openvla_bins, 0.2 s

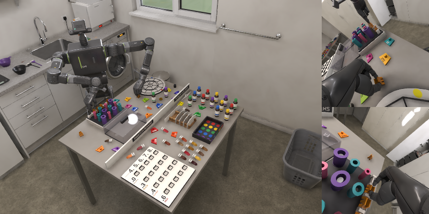R -528 19 1950, 5 77 63, -58 54 -61, 10, tips 15 27 124, 16 59 125, 7 45 63, -10 43 56, -22 42 51. L -197 -111 2168, 5 77 64, 60 -53 60, 7, tips 15 -31 125, 15 -61 126, 6 -44 74, -10 -40 66, -21 -39 60. Base. Camera 1313, -6 -77 -63

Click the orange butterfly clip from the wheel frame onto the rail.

123 127 109 129 132 130 53 128 124 128 127 136 128 128 127 131 128 127 131 128 127 130 128 128 128 128 128 128 0 128 125 127 129 131 127 128 128 128 128 128 128 128 128 128 128 128 128
